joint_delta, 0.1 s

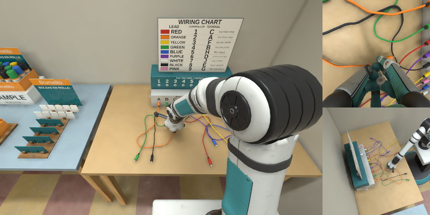R joints -17 15 127 -19 21 108, 540 119 880, 35 -1 -94, 25 -96 11, 16, tips 0 24 105, 13 -5 151, 7 11 150, 5 -10 126, 23 9 79. Torso joints 608. Base. Head 0 45. Camera 23 188 1557, 71 0 -71, 0 -100 0

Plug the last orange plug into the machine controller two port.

R503501484517513475506t500504494i496506498m501493498r507494488l497498513 B500500500
